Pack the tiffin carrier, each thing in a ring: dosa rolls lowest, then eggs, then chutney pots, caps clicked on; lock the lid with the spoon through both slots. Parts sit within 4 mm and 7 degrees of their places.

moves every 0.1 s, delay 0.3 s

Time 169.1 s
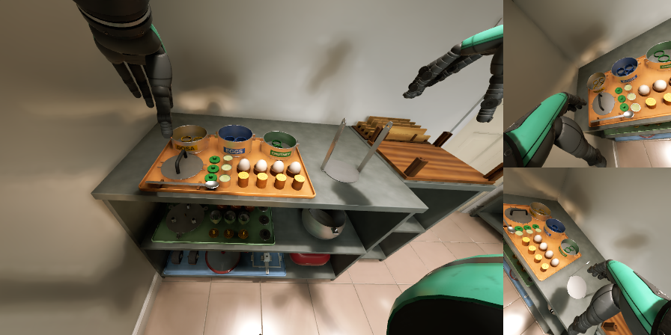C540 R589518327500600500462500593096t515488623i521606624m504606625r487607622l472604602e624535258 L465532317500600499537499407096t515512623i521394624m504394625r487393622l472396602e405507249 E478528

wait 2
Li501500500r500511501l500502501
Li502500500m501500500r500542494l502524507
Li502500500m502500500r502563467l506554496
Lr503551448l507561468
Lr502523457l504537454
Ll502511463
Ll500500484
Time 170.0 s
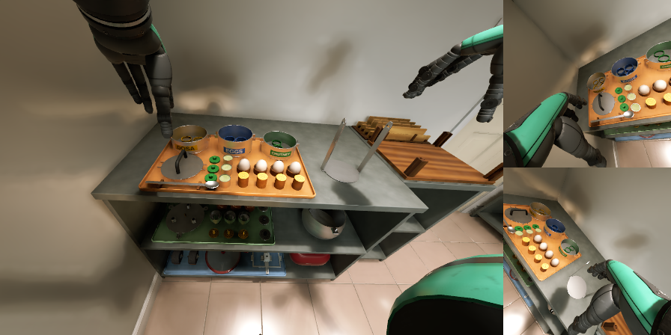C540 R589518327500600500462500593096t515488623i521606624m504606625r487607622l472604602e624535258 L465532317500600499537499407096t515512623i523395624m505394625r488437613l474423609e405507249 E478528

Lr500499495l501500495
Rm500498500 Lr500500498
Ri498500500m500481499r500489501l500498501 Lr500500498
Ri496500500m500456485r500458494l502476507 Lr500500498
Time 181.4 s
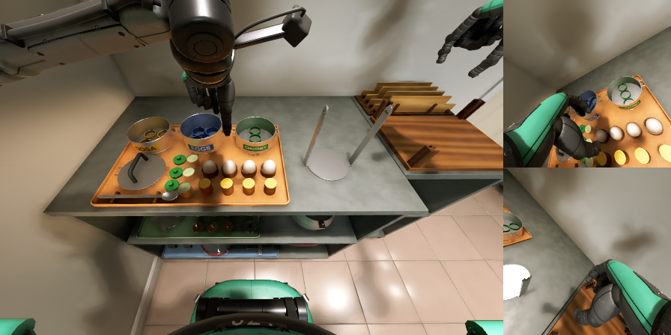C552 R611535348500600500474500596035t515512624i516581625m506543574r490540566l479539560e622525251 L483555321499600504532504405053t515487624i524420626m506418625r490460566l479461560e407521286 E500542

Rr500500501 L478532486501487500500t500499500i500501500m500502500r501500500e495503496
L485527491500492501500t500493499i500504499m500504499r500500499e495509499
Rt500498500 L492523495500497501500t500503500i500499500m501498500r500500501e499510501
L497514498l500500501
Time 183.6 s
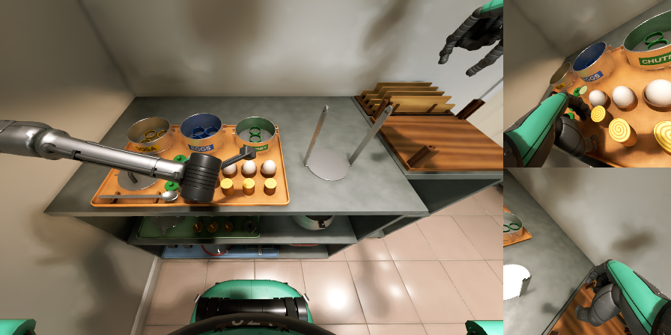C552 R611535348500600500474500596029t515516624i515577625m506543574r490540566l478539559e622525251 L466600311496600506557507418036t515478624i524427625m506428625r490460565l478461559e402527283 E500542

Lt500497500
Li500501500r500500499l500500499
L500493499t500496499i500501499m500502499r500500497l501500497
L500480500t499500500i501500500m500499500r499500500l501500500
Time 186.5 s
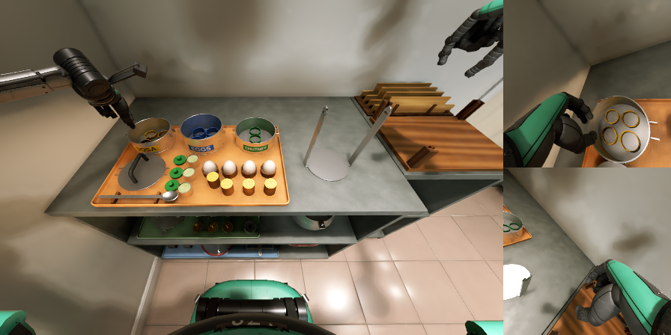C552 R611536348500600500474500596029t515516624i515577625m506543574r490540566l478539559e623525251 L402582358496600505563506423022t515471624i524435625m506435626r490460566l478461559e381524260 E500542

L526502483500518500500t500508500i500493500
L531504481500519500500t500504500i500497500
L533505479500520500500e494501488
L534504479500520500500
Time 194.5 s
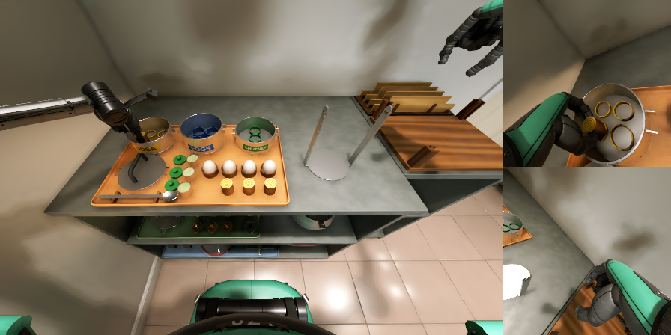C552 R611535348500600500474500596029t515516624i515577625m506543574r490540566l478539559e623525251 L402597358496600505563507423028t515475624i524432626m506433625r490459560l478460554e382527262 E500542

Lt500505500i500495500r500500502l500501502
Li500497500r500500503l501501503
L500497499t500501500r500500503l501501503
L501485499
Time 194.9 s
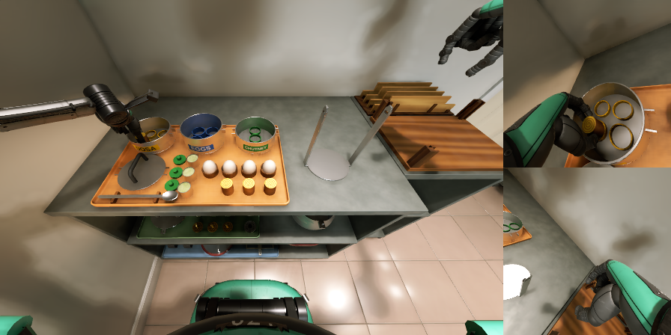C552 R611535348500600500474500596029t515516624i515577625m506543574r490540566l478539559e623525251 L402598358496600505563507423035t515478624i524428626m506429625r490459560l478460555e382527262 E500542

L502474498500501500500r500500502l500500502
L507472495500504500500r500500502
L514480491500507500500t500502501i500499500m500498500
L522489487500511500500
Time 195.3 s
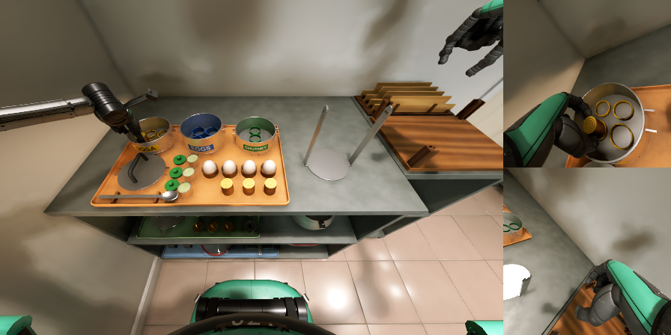C552 R611535348500600500474500596029t515516624i515577625m506543574r490540566l478539559e623525251 L402596358496600505563507423041t515481624i524425626m506426625r490459564l479461558e382527262 E500542

L528496483500516500500t500501500
L533498480500519500500e494499488
L536499478500520500500e495498489
L538499477500520500500
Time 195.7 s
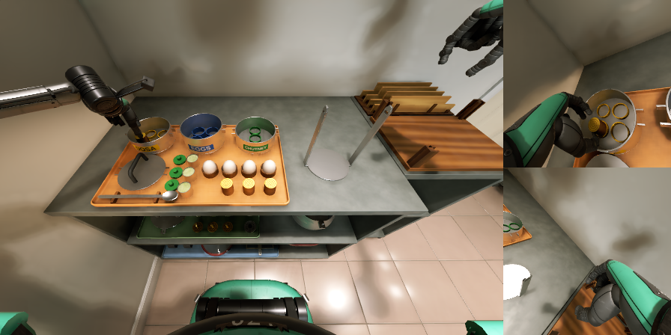C552 R611535348500600500474500596029t515516624i515577625m506543574r490540566l478539559e623525251 L408587355496600506556507417044t515483625i524424626m506424625r490459566l479461559e380525258 E500542

L537500476499520499500
L537499477499520499500
L537499477500520500500
L538499477500520500500
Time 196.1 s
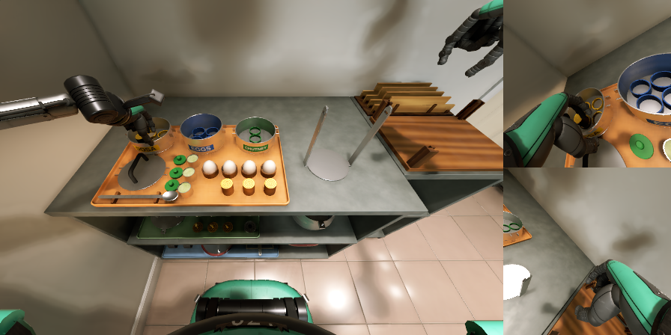C552 R611535348500600500474500596029t515516624i515577625m506543574r490540566l478539559e623525251 L422587346497600507531508405044t515482624i524424626m506424625r490459566l479461559e378525253 E500542

L538499477500521500500
L538499477499521499500
L537500477499520499500e501496502
L537500477500520500500
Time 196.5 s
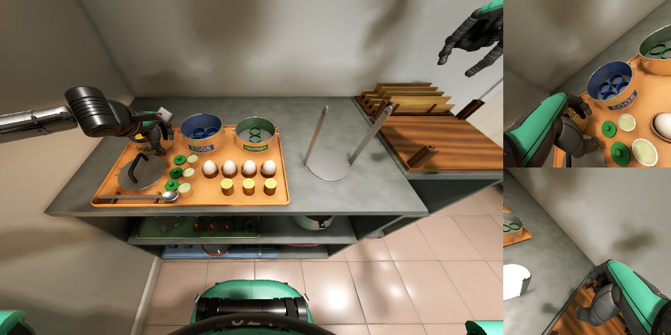C552 R611535348500600500474500596029t515516624i515577625m506543574r490540566l478539559e623525251 L437587337499600507504507400044t515482624i524424626m506424625r490459566l479461559e376526251 E500542

L538499477500520500500
L538499477499520500500
L538499478500520500500
L538499477500521499500
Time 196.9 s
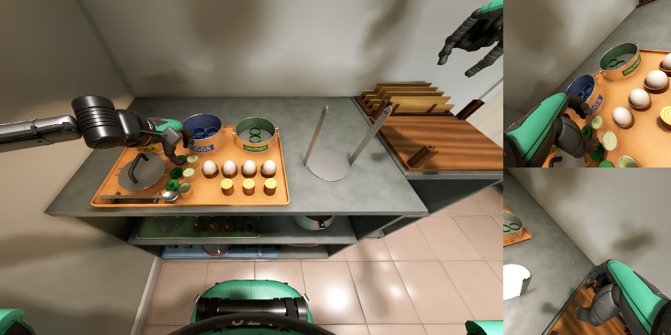C552 R611535348500600500474500596029t515516624i515577625m506543574r490540566l478539559e623525251 L453586328502600507475507403044t515482624i524424626m506424625r490459566l479461559e377525251 E500542

L537499478500520499500e507494514
L532499480500519500500
L527501484500517500500
L520506488499511500500
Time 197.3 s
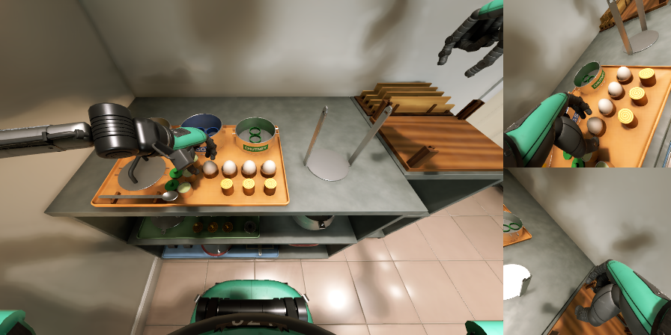C552 R611536348500600500474500596029t515516624i515577625m506543574r490540566l478539559e623525251 L468586318503600506449507415044t515482624i524424626m506424625r490459566l479461559e379525256 E500542

L513511492499505499500
L506509496
hold
hold
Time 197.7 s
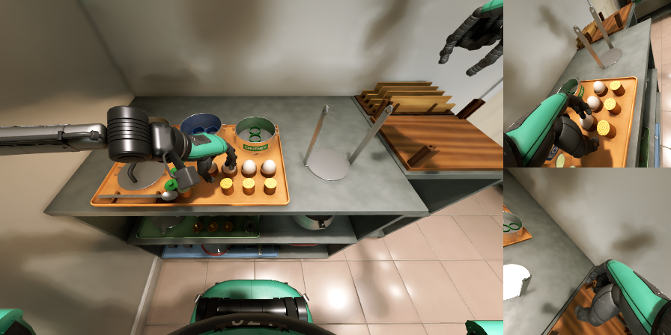C552 R611535348500600500474500596029t515516624i515577625m506543574r490540566l478539559e622525251 L479586312505600505431507428044t515482624i524424626m506424625r490459566l479461559e382522262 E500542

hold
L499511502
L499522503t500497500i499504500m500503500
L499527502t500491500i499506500m500509500
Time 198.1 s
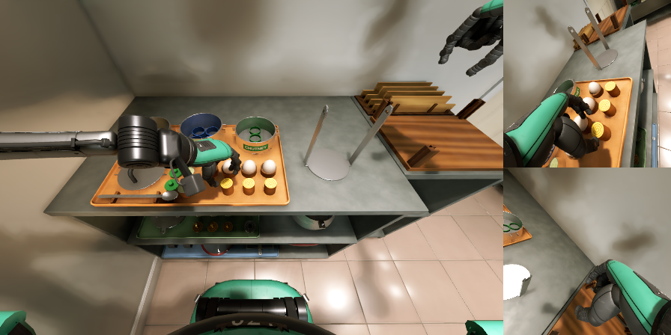C552 R611535348500600500474500596029t515516624i515577625m506543574r490540566l478539559e623525251 L482589310505600504430507429044t515482624i524424626m506424625r490459566l479461559e383523263 E500542

L499523501t500490500i500507500m500510500
L499514500t500496500i500506500m500505500
Li500502500
Lt500496499i499503499m500501499r500500499l500500499e501496501
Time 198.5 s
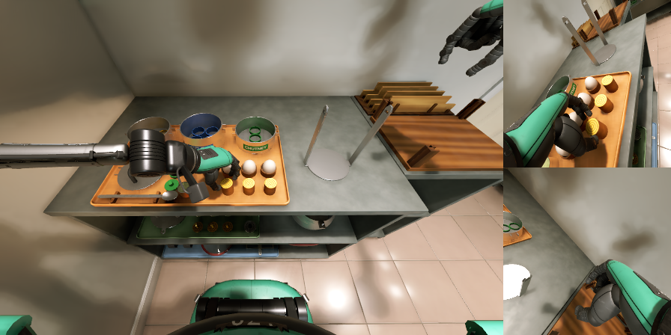C552 R611535348500600500474500596029t515516624i515577625m506543574r490540566l478539559e623525251 L481597311505600504430507429034t515477624i523428626m506429626r490459566l479461559e384526264 E500542

L500500500r500500497l501500497
Lt501494499i500504499m500503499
Lt501495499r500500497
L500497500i500504499r500500497l500499498
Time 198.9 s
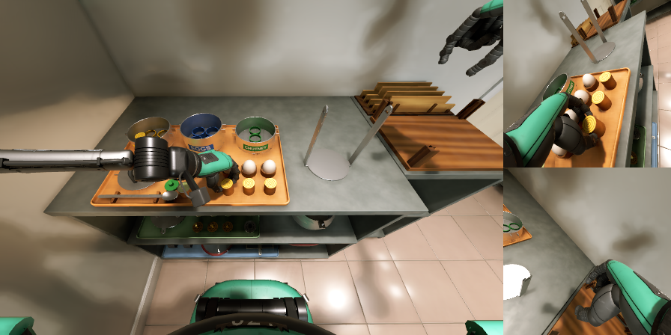C552 R611535348500600500474500596029t515516624i515577625m506543574r490540566l478539559e623525251 L481600311505600504430507429029t515475624i523430626m506432625r490459565l478461559e384528265 E500542

L500485500
L499471501
L492460506
L482457512
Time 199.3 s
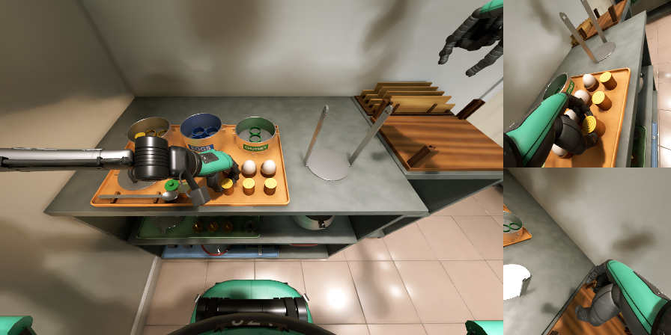C552 R611535348500600500474500596029t515516624i515577625m506543574r490540566l478539559e623525251 L481599311505600504430507429028t515475624i524431625m506433625r490459561l479460556e384527265 E500542

L469469521500500501500
L459485529500499501500
L453495533
L452497534500499500500
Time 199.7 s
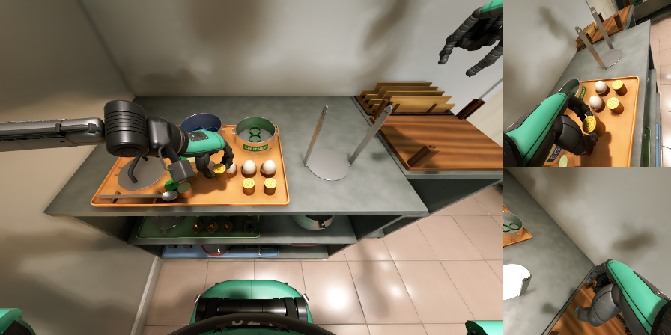C552 R611535348500600500474500596029t515516624i515577625m506543574r490540566l478539559e622525251 L476583315505600505430507429027t515475624i524432625m506433625r491459560l479460555e381522260 E500542

L452498534e494502488
L453498534e496500492
L453498534501499501500e498500496
L453499533
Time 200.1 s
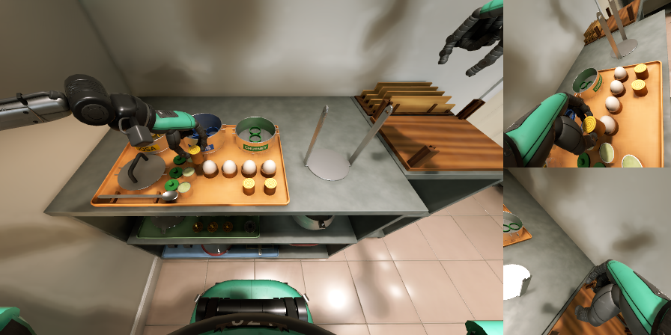C552 R611535348500600500474500596029t515516624i515577625m506543574r490540566l478539559e623525251 L458581328505600505431507428027t515474624i524432625m506434625r491459560l479460555e377524252 E500542

L453498533500499501500
L453498533500499501500
L453498533
L455498532501499500500
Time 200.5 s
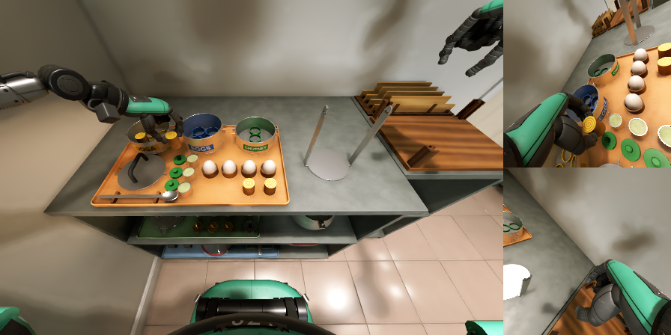C552 R611535348500600500474500596029t515516624i515577625m506543574r490540566l478539559e623525251 L438581342505600505431507428027t515474624i524432625m506434625r491459560l479460555e376524251 E500542

L464502526
L475506518
L487505509500499501500e503499505
Le501498501
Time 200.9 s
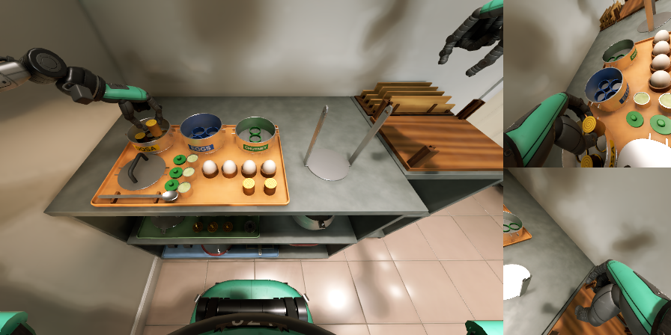C552 R611535348500600500474500596029t515516624i515577625m506543574r490540566l478539559e623525251 L420580355505600505432507427027t515474624i524432625m506434625r491459560l479460555e378525255 E500542

hold
hold
L500510499
L500521500
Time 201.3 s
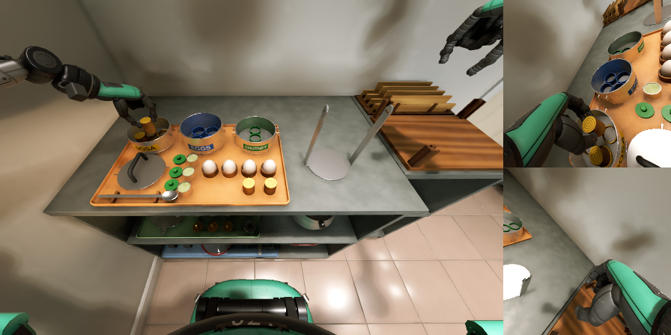C552 R611535348500600500474500596029t515516624i515577625m506543574r490540566l478539559e623525251 L415581358504600505433507426027t515474624i524432625m506434625r491459560l479460555e380526258 E500542

L500529500
L500528500
L500523499
L500515499m500501500l500500499e501502502
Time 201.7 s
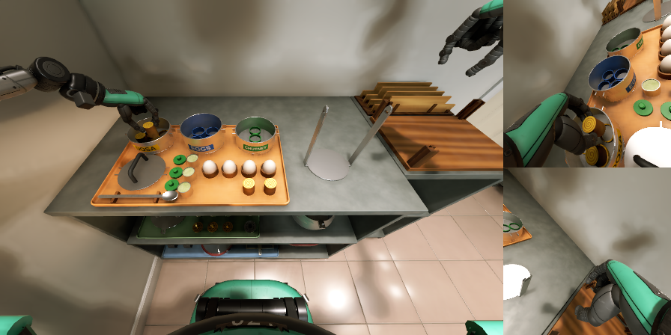C552 R611535348500600500474500596029t515516624i515577625m506543574r490540566l478539559e623525251 L415586358504600505433507426027t515474624i524432625m506434625r491459560l479460555e380527258 E500542

L500511500t500499500i500501500m500501500l500500499e501501501
L500509500t500501500i500499500m500499500l500500501e501501502
Lt500502500i500498500m500498500l500500501
Lt500502500i500498500m500497500
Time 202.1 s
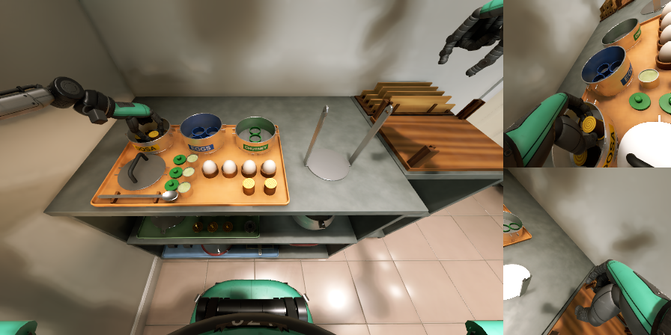C552 R611535348500600500474500596029t515516624i515577625m506543574r490540566l478539559e623525251 L415596358504600505433507426027t515474624i524432625m506433625r491459560l479460554e381530259 E500542

Lt500503500i500497500m500497500
Lt500504500i500496500m500494500r500500501
Lt500504500r500500502l500500502
Lr500500503
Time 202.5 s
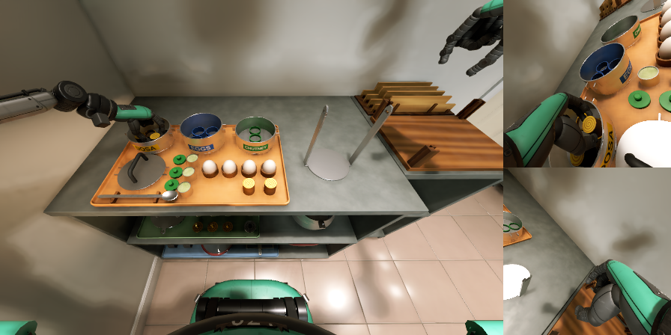C552 R611535348500600500474500596029t515516624i515577625m506543574r490540566l478539559e623525251 L415597358504600505433507426031t515477624i524430625m506431625r491459560l478460555e381530260 E500542

L500498500i500499500r499500503
L500486500m500499500l500500502
L503472498r500500502
L514465492r500500502
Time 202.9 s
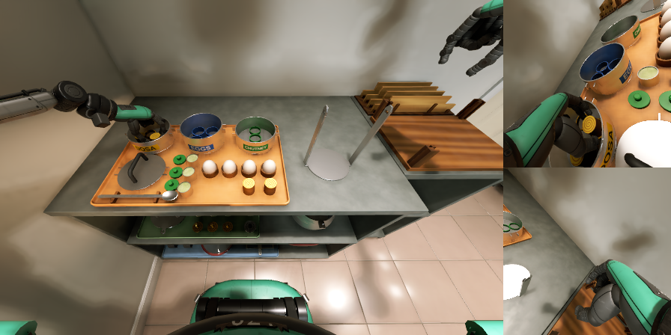C552 R611535348500600500474500596029t515516624i515577625m506543574r490540566l478539559e623525251 L415597358504600505433507426040t515480624i524426625m506426625r491459563l478460557e381530260 E500542

L528468483500499500500t500502500i500498500m500498500
L541479476500498500500l501501501e494489487
L548491472m500499500e495490488
L551498471500498499500
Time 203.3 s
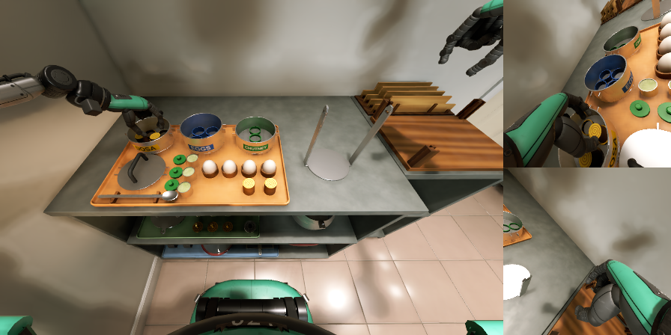C552 R611535348500600500474500596029t515516624i515577625m506543574r490540566l478539559e623525251 L419587356504600506433507426041t515481624i524426625m506425625r490459565l478460559e380527258 E500542

L551500471500498499500
L551499471499498499500
L551499471499498499500
L551498470500497500500
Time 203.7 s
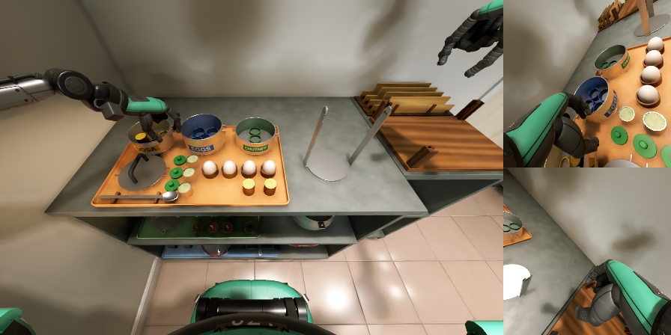C552 R611536348500600500474500596029t515516624i515577625m506543574r490540566l478539559e623525251 L438584345504600506436507424044t515482624i524424625m506423625r490459566l479461559e378524254 E500542

L551498470500497500500e508491514
L552498471500498499500e513489520
L551499471500498499500e514490522
L551499471500497499500e518492526
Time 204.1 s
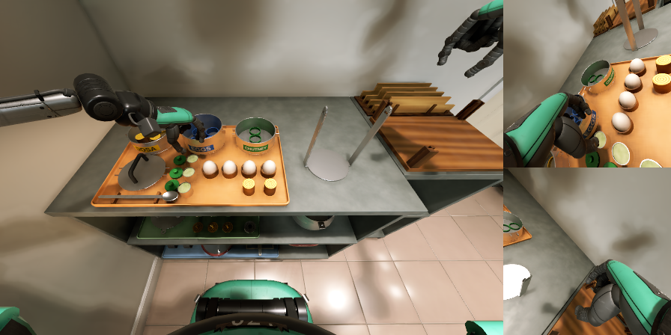C552 R611536348500600500474500596029t515516624i515577625m506543574r490540566l478539559e623525251 L459583333504600506438507422044t515482624i524424625m506424625r490459566l479461559e379523255 E500542

L551499471e525493531
L551500471499497499500e530494534
L548503472e532495533
L534513480
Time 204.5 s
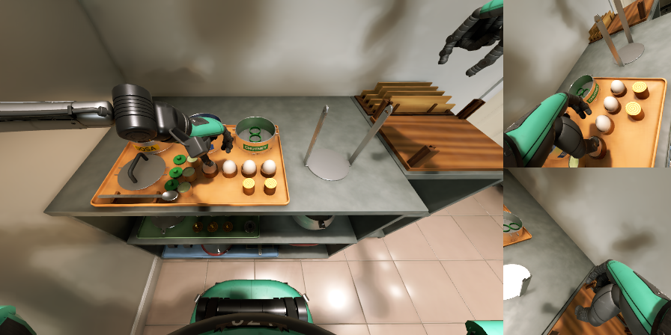C552 R611535348500600500474500596029t515516624i515577625m506543574r490540566l478539559e623525251 L479583321504600506441507420044t515482624i524424625m506424625r490459566l479461559e385518264 E500542

L519520489500499500500
L506517495
hold
hold
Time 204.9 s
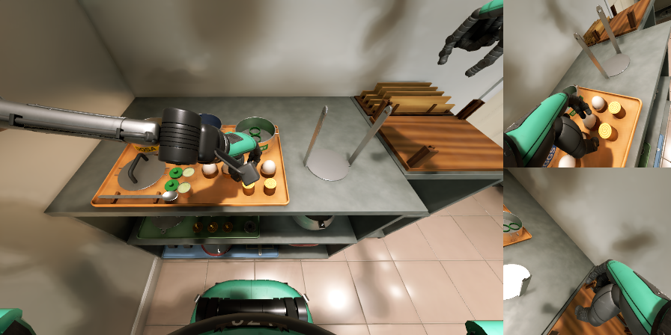C552 R611535348500600500474500596029t515516624i515577625m506543574r490540566l478539559e622525251 L496586312504600506442507419044t515482624i524424625m506424625r490459566l479461559e396517277 E500542

L500499500
hold
hold
hold
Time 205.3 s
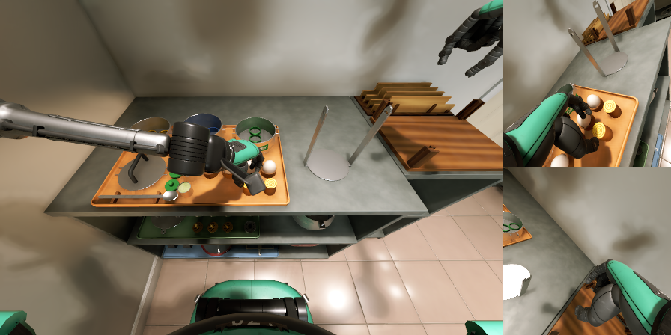C552 R611535348500600500474500596029t515516624i515577625m506543574r490540566l478539559e623525251 L497589311504600506443507418044t515482624i524424625m506424625r490459566l479461559e399519279 E500542

L500500501
hold
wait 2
L499510499
L498521499t500497500i500503500m500503500
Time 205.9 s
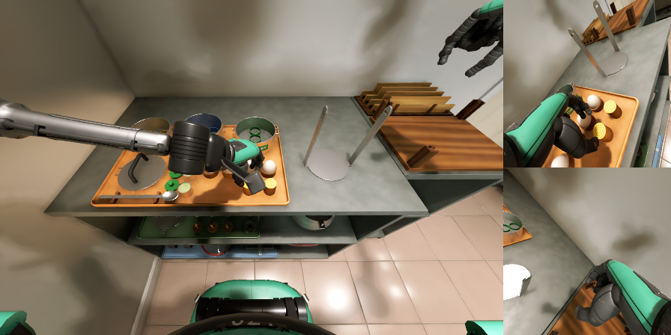C552 R611535348500600500474500596029t515516624i515577625m506543574r490540566l478539559e623525251 L497589312504600506443507418044t515482624i524424625m506424625r490459566l479461559e399519279 E500542

L499527499t500492500i500508500m500508500
L499524500t500498500i500501500m500501500e503511504
L500515500t500495500i499502500m500502500r500500498l500500499
Li500504500m500504500r500501500l500500501
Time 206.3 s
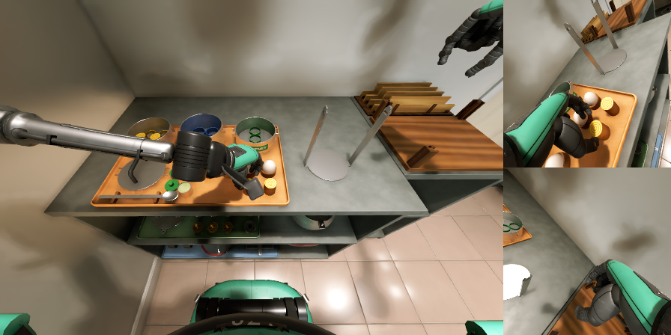C552 R611535348500600500474500596029t515516624i515577625m506543574r490540566l478539559e623525251 L497594311504600505443507418041t515481624i524425625m506425625r490459566l479461559e399522280 E500542

Li500505500m500505500r500500501l500500501
L499499499t500499500i500502500m500505500r500500501
Lt500497500m500500499l500500499
Lt501494499i499502499m500500499r500500497l501500497
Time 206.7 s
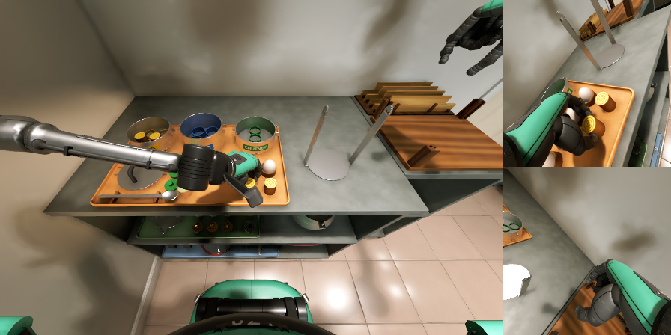C552 R611535348500600500474500596029t515516624i515577625m506543574r490540566l478539559e622525251 L497599311504600506443507418031t515476624i524430626m506430625r490460565l479461560e400525281 E500542

L500497500t501495499
L500485500i500503500m500502500r500500497l501500497
L499471501r500499498l500499498
L492460505r500499498
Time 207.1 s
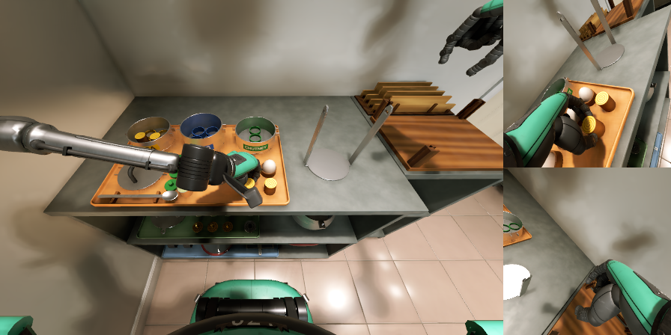C552 R611535348500600500474500596029t515516624i515577625m506543574r490540566l478539559e623525251 L497599311504600506443507418030t515476625i524430625m506431625r490460565l479461559e399525281 E500542

L483457511500501500500t500496499r500499498l500499499e483477480
L469467519500503500500e474483471
L458482526500504500500
L451492530500505500500
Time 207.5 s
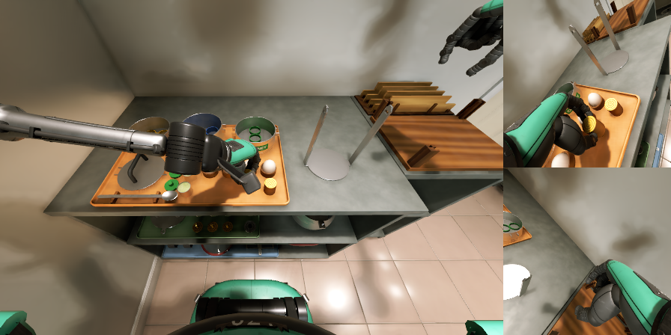C552 R611535348500600500474500596029t515516624i515577625m506543574r490540566l478539559e622525251 L495590312504600506443507418029t515475624i524431626m506432625r490459562l479460556e397520278 E500542

L450496531500504500500
L451495532500504500500t500496500i499503499m500502500l500500499
L451495531500504501500r500500499
L451495531500505501500t500495499i500503499
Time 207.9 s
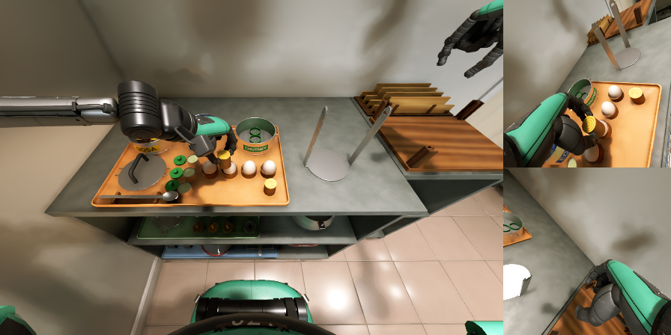C552 R611536348500600500474500596030t515516624i515577625m506543574r490540566l478539559e623525252 L478581323505600506438507422028t515475624i524431626m506432625r490459561l479460555e386517266 E500542

L451495530500505501500i500503499m500502499
L451495531500504500500
L451496531500504500500e498502498
L451496531500504501500
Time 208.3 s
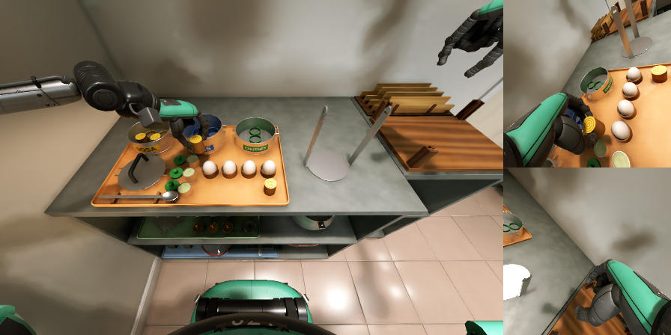C552 R611536348500600500474500596030t515516624i515577625m506543574r490540566l478539559e623525251 L458579336505600505434507425028t515474624i524431625m506432625r490459560l478460554e380521257 E500542

L452495530500505501500
L452494530500505501500
L451495530501504500500
L452496530501504500500
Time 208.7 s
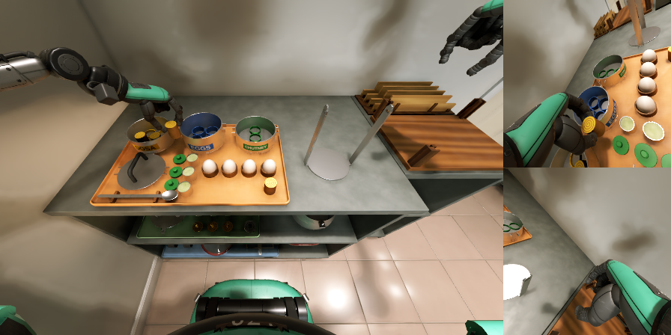C552 R611535348500600500474500596030t515516624i515577625m506543574r490540566l478539559e623525251 L438576348505600505430507429027t515474624i524432625m506433625r490459560l478460554e379521256 E500542

L452497531500504501500e516501525
L452500531500504501500e521502530
L455504529501504501500e525506533
L468516519e520511526
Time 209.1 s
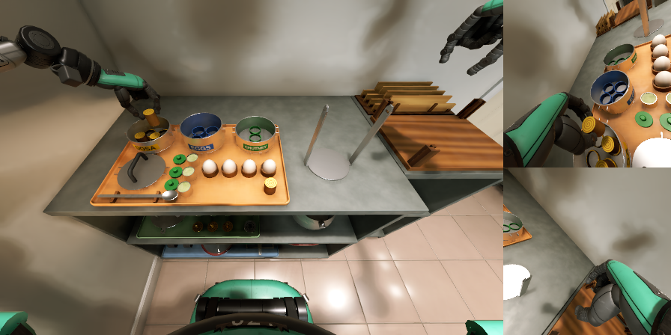C552 R611535348500600500474500596030t515516624i515577625m506543574r490540566l478539559e623525251 L418574361506600505426508434027t515474624i524432625m506433625r490459560l478460554e382524261 E500542

L484521510
L493517503
hold
L499499499500500500500
